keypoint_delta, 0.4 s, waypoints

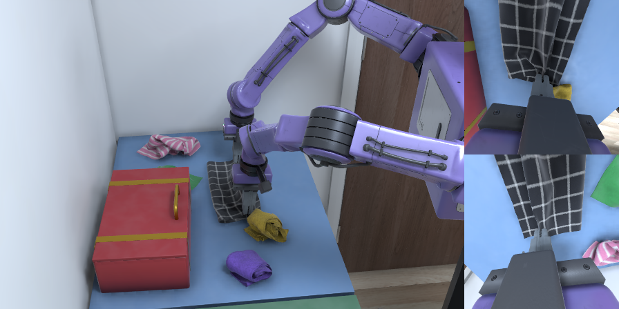R 1 858 1224, -10 100 -1, -99 -10 -11, 2. L 25 857 995, -10 99 -2, 99 10 11, 2. Base. Camera 890, -1 57 82, 100 2 0

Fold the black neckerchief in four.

R497508499506499501514501502 L497507499514501502505502501 B500500500
